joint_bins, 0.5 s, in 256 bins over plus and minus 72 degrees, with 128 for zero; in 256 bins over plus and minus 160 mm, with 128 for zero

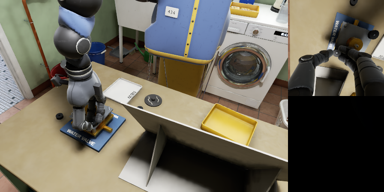R joints 121 26 -121 102 -69 24 -23, 774 -123 95, -1 -1 -100, -99 -11 1, 14, tips 0 -19 176, 15 16 177, -15 18 178. Torso joints 581. Camera 1090 161 552, -71 -25 -66, -36 93 3

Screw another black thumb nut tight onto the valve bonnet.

124 130 134 127 122 126 215 0 128 128 128 128 128 128 128 128 128 128
